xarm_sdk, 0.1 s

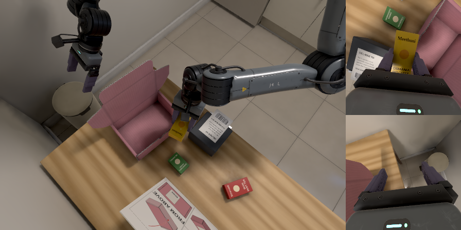R 428 -295 971, 53 -25 -81, -42 -91 0, 94. L 392 78 896, 33 -1 -95, -3 -100 0, 50. Base. Camera 658 149 1595, -37 -15 -92, -44 90 3
right.set_servo_cartesian([428.3, -294.7, 970.5, 180.0, -35.5, -25.0])
right.set_gripper_position(850)
left.set_servo_cartesian([391.7, 78.1, 895.6, -179.9, -19.0, -2.0])
left.set_gripper_position(454)
base.move(0.0, 0.0, 0.0)

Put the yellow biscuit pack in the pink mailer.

right.set_servo_cartesian([428.4, -295.0, 970.7, 180.0, -35.5, -25.0])
left.set_servo_cartesian([392.6, 29.7, 896.8, -179.9, -19.0, -11.2])
left.set_gripper_position(364)
base.move(0.0, 0.2, 0.0)
